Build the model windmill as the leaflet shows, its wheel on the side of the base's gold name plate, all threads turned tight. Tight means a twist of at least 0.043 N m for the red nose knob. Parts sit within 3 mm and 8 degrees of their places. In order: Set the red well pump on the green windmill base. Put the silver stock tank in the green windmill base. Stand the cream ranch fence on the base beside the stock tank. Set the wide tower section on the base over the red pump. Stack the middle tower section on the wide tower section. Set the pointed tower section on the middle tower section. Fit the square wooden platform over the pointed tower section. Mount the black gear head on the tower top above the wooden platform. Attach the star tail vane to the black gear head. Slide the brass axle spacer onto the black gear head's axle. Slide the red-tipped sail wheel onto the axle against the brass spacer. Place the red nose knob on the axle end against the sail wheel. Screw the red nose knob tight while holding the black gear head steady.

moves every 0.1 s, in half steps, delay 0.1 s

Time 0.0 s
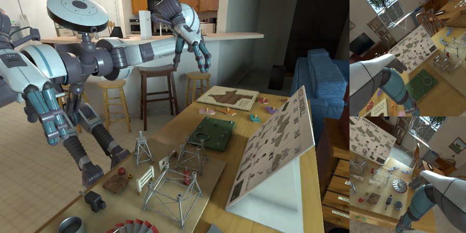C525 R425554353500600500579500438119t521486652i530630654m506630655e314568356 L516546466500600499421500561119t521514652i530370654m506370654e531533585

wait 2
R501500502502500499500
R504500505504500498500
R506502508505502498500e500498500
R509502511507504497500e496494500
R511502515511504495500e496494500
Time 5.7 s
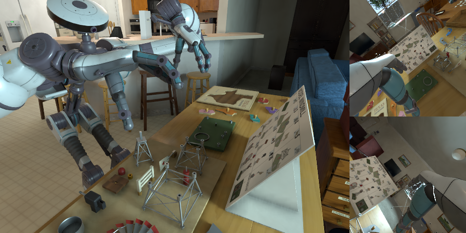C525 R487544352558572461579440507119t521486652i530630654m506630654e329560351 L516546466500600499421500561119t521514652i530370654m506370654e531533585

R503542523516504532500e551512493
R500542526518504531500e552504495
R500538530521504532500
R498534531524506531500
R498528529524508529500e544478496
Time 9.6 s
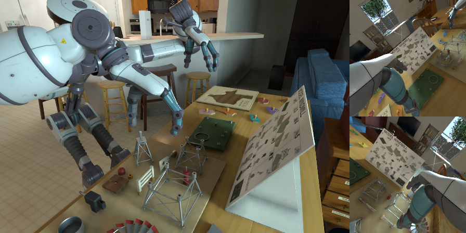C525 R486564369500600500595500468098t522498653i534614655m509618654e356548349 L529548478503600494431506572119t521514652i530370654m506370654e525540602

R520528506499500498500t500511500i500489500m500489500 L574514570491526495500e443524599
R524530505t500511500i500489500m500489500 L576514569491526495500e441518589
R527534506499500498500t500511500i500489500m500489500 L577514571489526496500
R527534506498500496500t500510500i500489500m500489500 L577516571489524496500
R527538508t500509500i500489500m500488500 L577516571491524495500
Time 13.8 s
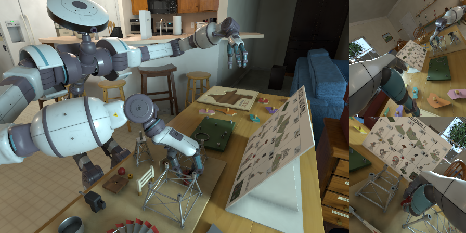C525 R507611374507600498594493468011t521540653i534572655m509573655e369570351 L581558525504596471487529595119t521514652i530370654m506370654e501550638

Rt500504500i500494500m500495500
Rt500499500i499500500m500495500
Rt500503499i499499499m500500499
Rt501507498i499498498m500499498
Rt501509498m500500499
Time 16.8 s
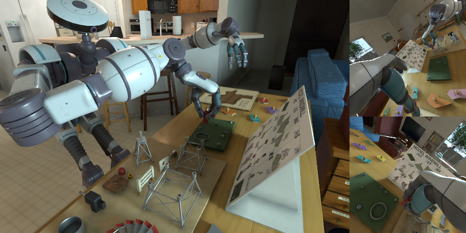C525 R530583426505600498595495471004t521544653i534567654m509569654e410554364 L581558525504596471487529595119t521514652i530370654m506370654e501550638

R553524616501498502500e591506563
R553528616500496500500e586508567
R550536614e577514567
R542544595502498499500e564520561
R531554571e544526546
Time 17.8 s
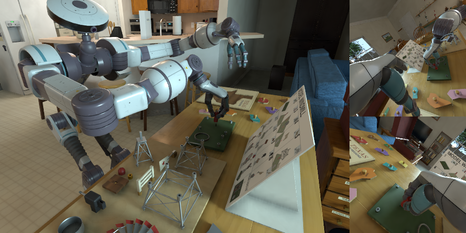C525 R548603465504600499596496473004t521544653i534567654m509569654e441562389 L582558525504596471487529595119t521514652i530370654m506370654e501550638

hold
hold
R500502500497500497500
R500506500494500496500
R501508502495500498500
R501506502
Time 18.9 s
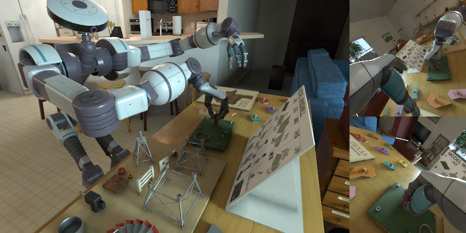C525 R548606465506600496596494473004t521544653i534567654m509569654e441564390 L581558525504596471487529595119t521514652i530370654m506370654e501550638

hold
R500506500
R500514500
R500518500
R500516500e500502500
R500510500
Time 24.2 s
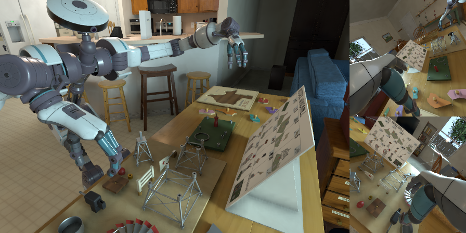C525 R448582349501600499595499468080t521508653i534608655m509608654e314554355 L581558525504596471487530595119t521514652i530370654m506370654e501550638

R436554423501502502500
R454574444
R470584465
R486576484
R495554493500500500500
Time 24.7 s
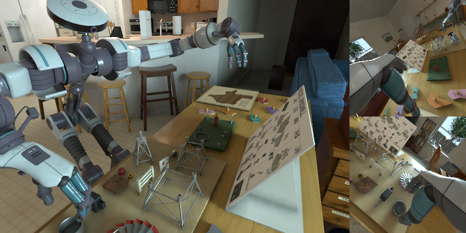C525 R435599333500600500595500467080t521508653i534608655m509608654e299555361 L581558525504596471487529595119t521514652i530370654m506370654e501550638

R500528500
hold
hold
R500500500
R500502500t500503500i500499500m500498500
R500514500t500506500i500495500m500495500
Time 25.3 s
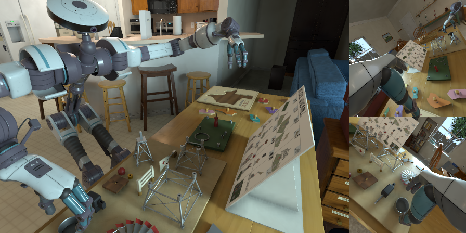C525 R434604333500600500595500467080t521508653i534608655m509608654e298556362 L581558525504596471487529595119t521514652i530370654m506370654e501550638

R500526500
R498532501i500495500m500496500
R498532501t500503500i500499500
R500530500t500501500i500499500
R500524500t500501500i500499500m500499500
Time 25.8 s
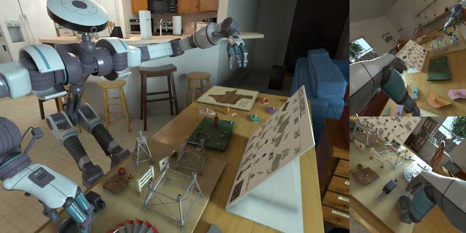C525 R434611333500600500595500468068t521514653i534603655m509603654e297557362 L581558525504596471487529595119t521514652i530370654m506370654e501550638

R500514500t500499500
hold
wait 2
Rt500503500i500497500m500497500
R500500500501502502500t500505500i500495500m500495500
Ri500495500
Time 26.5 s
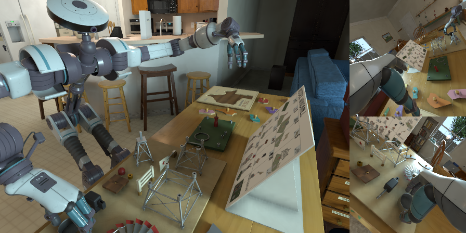C525 R434614333500600500595500467067t521514653i534601655m509602654e297558362 L581558525504596471487529595119t521514652i530370654m506370654e501550638

R500500500500500500500t500504500i500495500m500495500
Rt500504500i500495500m500495500
Rt500504500i500495500m500495500
Rt500504500i500495500m500495500
Rt500504500i500494500m500495500
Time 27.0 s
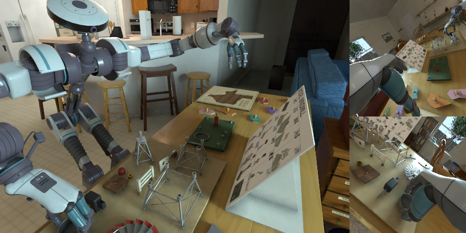C525 R434614333500600500594500467052t522520653i534593655m509593654e298558362 L581558525504596471487529595119t521514652i530370654m506370654e501550638

Rt499500500i500499500m501500500
Rt500505499i500498499m500499499
Rt501510499i499497499m500497499
Rt501513498i499494499m500495499
R502490499m500495499
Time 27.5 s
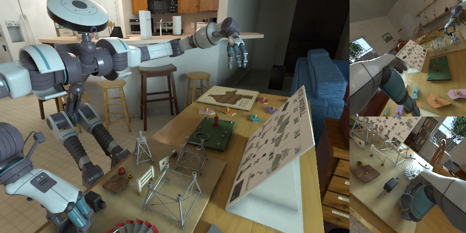C525 R434614333500600500594500467050t521521653i534592655m509592654e298558362 L581558525504596471487529595119t521514652i530370654m506370654e501550638

R500474500t501512498i499493499m500494498
R501460502
R500458500i499492499
R500466500m500494499e499488498
R500484500
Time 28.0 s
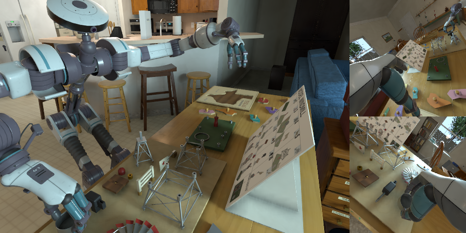C525 R434607333500600500594500467048t522522653i534591655m509591654e298557362 L581558525504596471487529595119t521514652i530370654m506370654e501550638

hold
hold
hold
R501476502
R505450507
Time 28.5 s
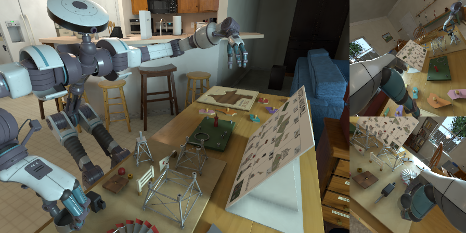C525 R434605333499600500594501467048t522522653i534591655m509591654e298556362 L581558525504596471487529595119t521514652i530370654m506370654e502551637

R517426519
R530418535
R552426558500498500500
R569444577
R580466587500498500500
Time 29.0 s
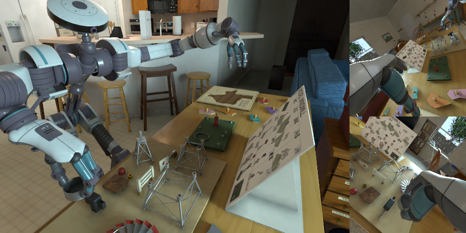C525 R442586343500600500595500468048t521522653i534591655m509591654e304555359 L581558525504596471487529595119t521514652i530370654m506370654e502551637

R584480592e583502470
R583488595501498497500e589502474
R584488597e594502476
R584492597501498497500e605502480
R585490594e611500484
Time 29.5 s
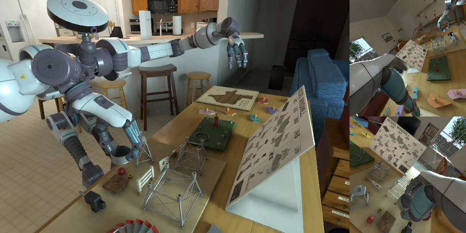C525 R465581368501600500595499469048t522522653i534591655m509591654e328556351 L581558525504596471487529595119t521514652i530370654m506370654e502550637

R585490594501498497500e611498489
R584490597501496497500e613498494
R584490597e618496501
R583488595499498498500e621494506
R583488595e621492512
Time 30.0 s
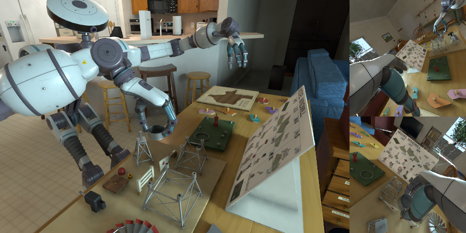C525 R487579393503600501596498471048t522522653i534591655m509591654e358555349 L581558525504596471487529595119t521514652i530370654m506370654e501550638

R585490594501498497500e620492520
R586490596e621490528
R584490597500498496500e617490534
R584492597e616490541
R582500593501498497500e612494547
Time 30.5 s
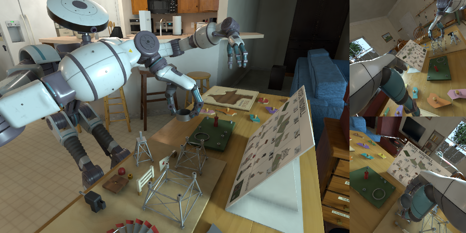C525 R510576418504600501596496472048t522522653i534591655m509591654e391552355 L581558525504596471487529595119t521514652i530370654m506370654e501550638

R577522586e599506546
R567548578501498497500e579522542
R548576555e553540531
R530594533e525550517
R512604512e502558505
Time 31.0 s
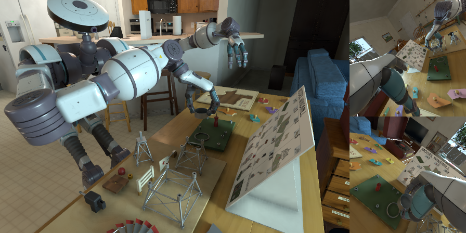C525 R528587438505600502596496473048t522522653i534591655m509591654e415555367 L582558525504596471487529595119t521514652i530370654m506370654e501550638

R503600501e491558500
R499580498e488548499
R500556500e490532498
R500528500499500498500
hold
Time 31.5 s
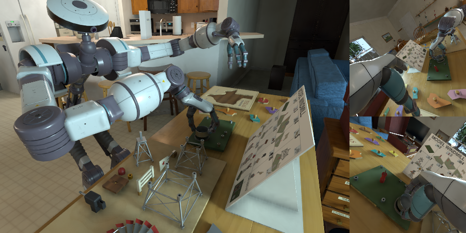C525 R529608439505600502596495473048t522522653i534591655m509591654e415568368 L581558525504596471487529595119t521514652i530370654m506370654e501550638

hold
R499500498
hold
hold
R503504501499500507500
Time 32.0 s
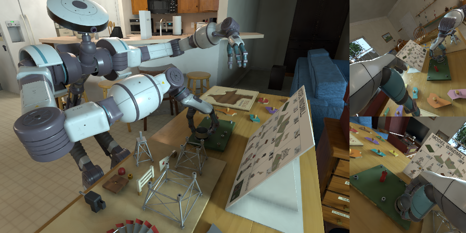C525 R529609439506600502596495473048t522522653i534591655m509591654e414568368 L581558525504596471487529595119t521514652i530370654m506370654e501550638

R503508501499500512500
R503508501
R502506499499500503500
R500504500
R500506500
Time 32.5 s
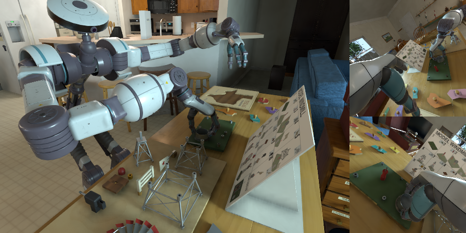C525 R529610439500600501596500473048t522522653i534591655m509591654e417568369 L582558525504596471487529595119t521514652i530370654m506370654e501550638

hold
R500502500
hold
hold
R500504500
R500508500
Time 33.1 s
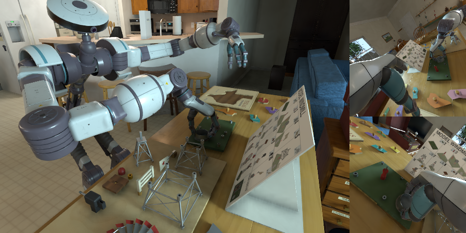C525 R529611439501600501596500473048t522522653i534591655m509591654e417568369 L581558525504596471487529595119t521514652i530370654m506370654e501550638

R500508500
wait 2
Rt501506499i500497499m500497499
Rt500499500i500499500m500499500
Ri500501500m500501500
hold
Rt500499500i500501500m500502500
Ri500502500
Rt500495500i500506500m500505500
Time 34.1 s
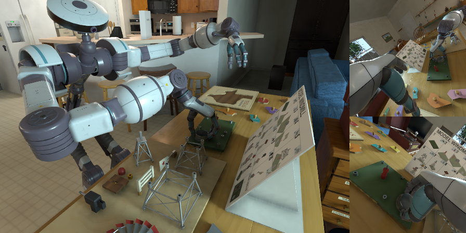C525 R529612439501600501596500473052t521520653i534592655m509592654e417569369 L581558525504596471487529595119t521514652i530370654m506370654e501550638

Rt500492500i500510500m500509500
Rt500494500m500509500
Rt500497500
Ri500501500m500502500
Rt500501500
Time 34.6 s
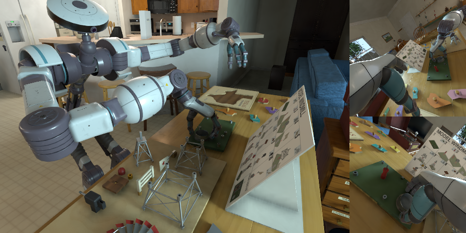C525 R529612439501600501596500473069t521513653i534602655m509602654e417569369 L581558525504596471487529595119t521514652i530370654m506370654e501550638

R500488500
R500468500
R501454502
R501454502e506470499
R500466500
R499484498
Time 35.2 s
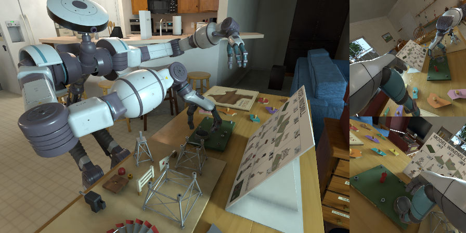C525 R529604439501600501596500473068t521514653i534602655m509602654e417565369 L581558525504596471487529595119t521514652i530370654m506370654e501550638

hold
R500500500
hold
R500486500t500504500i500497500m500497500
R497464497t500507500i500493500m500493500
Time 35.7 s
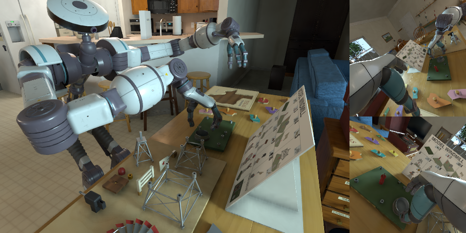C525 R529602439500600501596500473068t521514653i534602655m509602654e418563369 L581558525504596471487529595119t521514652i530370654m506370654e501550638

R489440485500502500500t500510500i500490500m500490500
R476422469499504498500t500511500i500489500m500489500e474456481
R456424445499506498500t500510500i500489500m500489500e449456468
R436446419499508498500t500509500i500494500m500495500e419474455
R426474401499508498500t500502500i500494500m500495500e400492450
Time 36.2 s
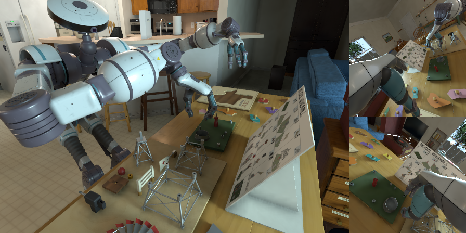C525 R522585430502600500595498470039t521528653i534587655m509588655e412555365 L582558525504596471487530595119t521514652i530370654m506370654e501550638

R421496395500510500500t500502500m500497500e392504453
R421504395500510500500t500499500i500499500m500499500e388508459
R422506397497510499500t500504499i500498499m500498499e384508464
R422504397497510499500t500501500i500499500m500499500e379506468
R419506396499510498500m500499500e378506477
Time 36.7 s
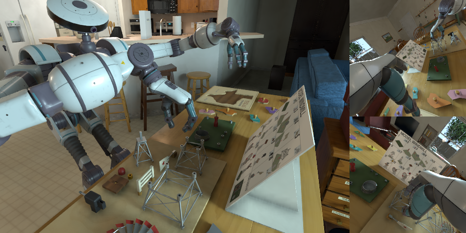C525 R501584403504600499592496462032t522531653i534583654m509584654e383556353 L582558525504596471487529595119t521514652i530370654m506370654e501550638

R419510396499510498500t500503500i500498500m500498500e377506484
R422514397499510498500t500500501i500501500m500499500e380506491
R429528407500510500500t500501500i500501500e392510497
R440544422500508500500m500501500e405516502
R458554444500506500500e434518505
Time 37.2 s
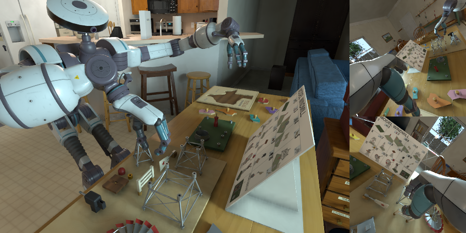C525 R481589376506600498588494454030t521532653i534583655m509583654e351558349 L581558525504596471487529595119t521514652i530370654m506370654e501550638

R477554468e460518504
R493540488e481514502
R499518498
hold
hold
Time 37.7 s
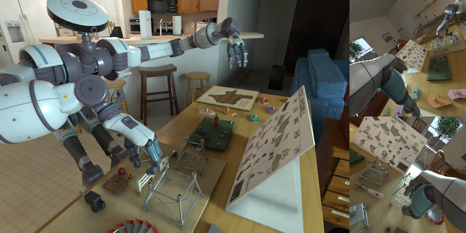C525 R476599370506600498587494452030t522532653i534583655m509583654e341562350 L582558525504596471487529595119t521514652i530370654m506370654e501550638

hold
R500514500497502499500t500503500i500496500m500497500
R502528499t500505500i500495500m500496500
R502534499i500494500m500496500
R500530500t500504500m500496500
R500528500m500499500
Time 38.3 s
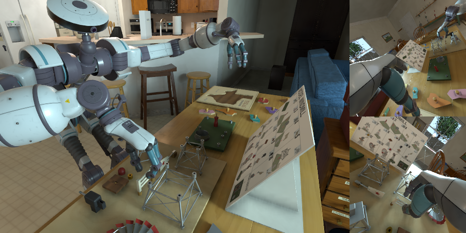C525 R477603370506600497587493451022t522536653i534579655m509580654e341564350 L581558525504596471487529595119t521514652i530370654m506370654e501550638

R500524500t500499500
R500516500t499500500m500499500
Rt500504499i499497499m500497499
Rt500501500i500499500m499500500
Ri500501500m500500501
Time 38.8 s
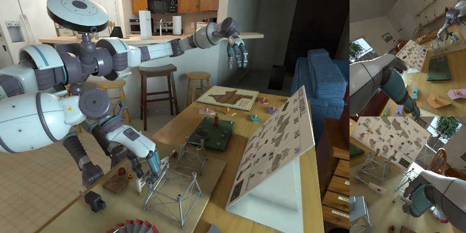C525 R477608370506600497587493451018t521538653i534576655m509578654e340566350 L581558525504596471487529595119t521514652i530370654m506370654e501550638

Rt500499501i500500501m500500501
Rt500503500i500496500m500496500
Rt500504500i500495500m500494500
Rt500505500i500494500
Rt500504500i500494500m500495500
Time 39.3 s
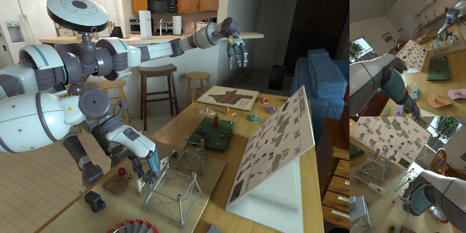C525 R477608370506600496587493451010t522542653i534572655m509573655e340566350 L581558525504596471487529595119t521514652i530370654m506370654e501550638

Rt500504500i500494500m500494500
Rt500504500i500494500
Rt500504500m500495500
Rt500502499i500498499m500499499
Rt500506498i499496498m500498498
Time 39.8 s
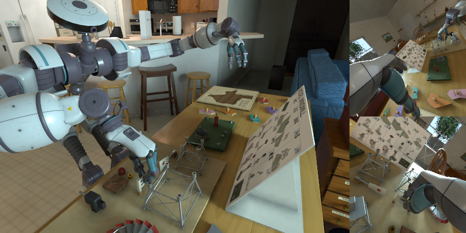C525 R477608370506600496587493451001t522545654i534566656m509567655e340566350 L581558525504596471487529595119t521514652i530370654m506370654e501550638

Rt501511496i498495497m500496497
Ri498494497
R500498500t501511497i498493498m499495498
R500490500i499493498m499495498
R500482500
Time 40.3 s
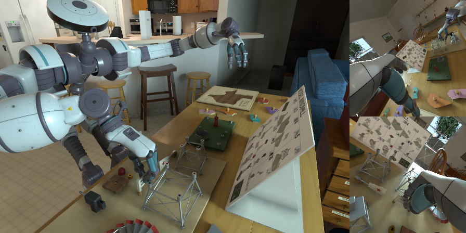C525 R477608370506600497587493451000t522547653i533566655m509567654e340566350 L581558525504596471487529595119t521514652i530370654m506370654e501550638

R500476500
R500472500e504482498
R500470500
R500470500
R498482501
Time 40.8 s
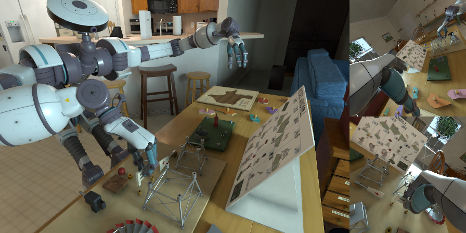C525 R477601370506600496587493451000t522547653i534565655m509566654e341562350 L581558525504596471487529595119t521514652i530370654m506370654e501550638

R500494500
hold
hold
R500478500
R500452500
R503426503
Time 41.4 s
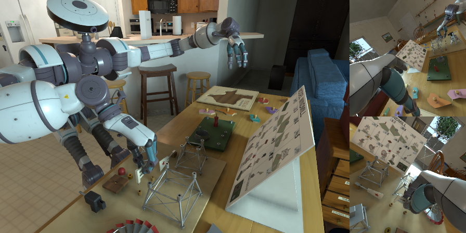C525 R477598370506600497587493451000t522547653i534565655m509566654e341561350 L581558525504596471487529595119t521514652i530370654m506370654e501550638

R508412508e527466497
R522408521e549462496
R542416536e568462496
R565442554
R582466569501498502500
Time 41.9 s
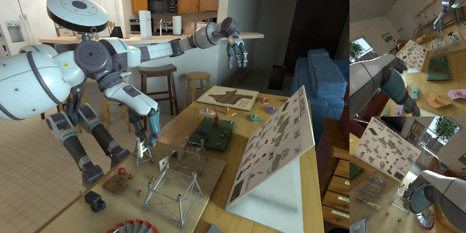C525 R481576374507600497587493451000t522547653i534565655m509566654e350553349 L581558525504596471487529595119t521514652i530370654m506370654e501550638

R593492577e620490511
R595506578e616492517
R593514577499498498500e613498523
R591514578e608502527
R591514578e608504533
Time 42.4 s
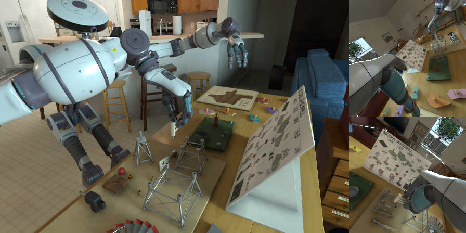C525 R505573394506600497588494452000t522547653i534565655m509566654e381550353 L582558525504596471487529595119t521514652i530370654m506370654e501550638

R594512579e606500539
R594514579499498498500e605500546
R593516577e600502550
R589526574e592508551
R582540569e583516551
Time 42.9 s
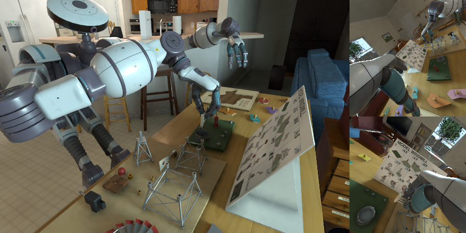C525 R530577415506600497588494453000t522547653i534565655m509566654e410550364 L582558525504596471487529595119t521514652i530370654m506370654e501550638

R566554556501498497500t502512496m500496498e565524544
R548564540e541532530
R531572526e521538517
R520576515e515542513
R511566506e505538507
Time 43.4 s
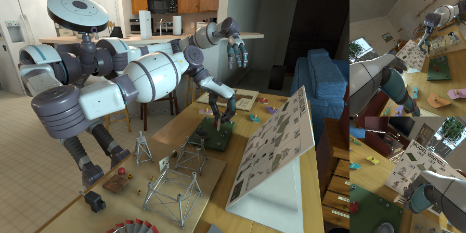C525 R546591429506600498589493454000t522547653i534565655m509567654e426556375 L582558525504596471487529595119t521514652i530370654m506370654e501550638

R503550503e498528501
R500526500
hold
hold
hold
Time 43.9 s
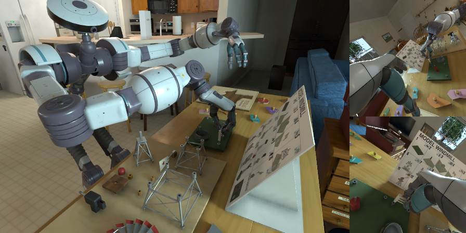C525 R547602430507600498589493454000t522547653i534565655m509567654e427562375 L581558525504596471487529595119t521514652i530370654m506370654e501550638

R500504500499502498500
R500508500499504498500
R498510501
R500508500
R500506500
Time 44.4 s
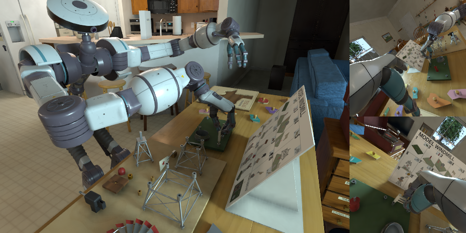C525 R547603430508600497588492453000t522547653i534565655m509567654e427563375 L581558525504596471487529595119t521514652i530370654m506370654e501550638

R500506500
hold
hold
hold
R500508500
